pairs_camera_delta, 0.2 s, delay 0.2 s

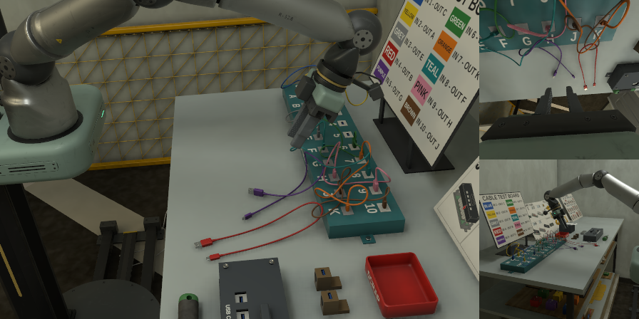R 108 -44 979, -43 77 47, 8 55 -83, 28. Camera 656, -5 -83 -55

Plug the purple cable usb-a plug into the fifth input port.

position x=-18 y=+31 z=+19 rotation rx=+2.3 ry=+6.1 rz=+10.8 grip=+3
